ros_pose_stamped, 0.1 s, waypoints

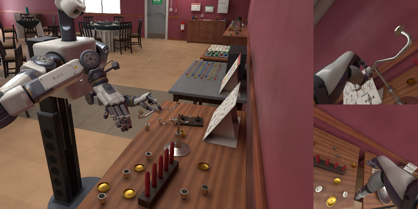R 470 -332 373, 0 0 -100, 94 -34 0, 96, tips 15 -12 123, 21 106 124, 4 106 125, -13 107 122, -28 104 102. L 476 113 234, 89 -1 -46, -46 7 -89, 7, tips 16 -31 125, 17 -61 126, 7 -45 63, -10 -43 56, -22 -42 51. Base. Camera 842 -1004 769, -29 87 -40, 95 32 2
right_pose: {position: {x: 0.4698, y: -0.3318, z: 0.3733}, orientation: {x: 0.818, y: 0.576, z: -0.001, w: 0.000}}
right_gripper: {position: 0.0960}
right_thumb: {thumb_x: 0.0150, thumb_y: -0.0120, thumb_z: 0.1231}
right_index: {index_x: 0.0211, index_y: 0.1057, index_z: 0.1242}
right_middle: {middle_x: 0.0040, middle_y: 0.1063, middle_z: 0.1253}
right_ring: {ring_x: -0.0125, ring_y: 0.1068, ring_z: 0.1216}
right_little: {little_x: -0.0281, little_y: 0.1044, little_z: 0.1022}
left_pose: {position: {x: 0.4758, y: 0.1127, z: 0.2339}, orientation: {x: -0.582, y: 0.626, z: -0.357, w: 0.376}}
left_gripper: {position: 0.0073}
left_thumb: {thumb_x: 0.0163, thumb_y: -0.0306, thumb_z: 0.1248}
left_index: {index_x: 0.0168, index_y: -0.0612, index_z: 0.1255}
left_middle: {middle_x: 0.0065, middle_y: -0.0448, middle_z: 0.0627}
left_ring: {ring_x: -0.0100, ring_y: -0.0434, ring_z: 0.0557}
left_little: {little_x: -0.0222, little_y: -0.0422, little_z: 0.0510}
base: {forward: 0.0000, left: 0.0000, turn_left: 0.000}

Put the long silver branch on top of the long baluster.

right_pose: {position: {x: 0.4700, y: -0.3315, z: 0.3734}, orientation: {x: 0.818, y: 0.576, z: -0.001, w: 0.000}}
right_thumb: {thumb_x: 0.0149, thumb_y: -0.0119, thumb_z: 0.1231}
right_index: {index_x: 0.0211, index_y: 0.1056, index_z: 0.1243}
right_middle: {middle_x: 0.0039, middle_y: 0.1062, middle_z: 0.1253}
right_ring: {ring_x: -0.0126, ring_y: 0.1067, ring_z: 0.1216}
right_little: {little_x: -0.0281, little_y: 0.1043, little_z: 0.1022}
left_pose: {position: {x: 0.4635, y: 0.0838, z: 0.2413}, orientation: {x: -0.566, y: 0.620, z: -0.385, w: 0.382}}
left_gripper: {position: 0.0000}
left_thumb: {thumb_x: 0.0201, thumb_y: -0.0611, thumb_z: 0.1126}
left_index: {index_x: 0.0203, index_y: -0.0336, index_z: 0.1135}
left_middle: {middle_x: 0.0066, middle_y: -0.0448, middle_z: 0.0626}
left_ring: {ring_x: -0.0102, ring_y: -0.0436, ring_z: 0.0554}
left_little: {little_x: -0.0218, little_y: -0.0423, little_z: 0.0512}
base: {forward: -0.0001, left: -0.0004, turn_left: 0.000}
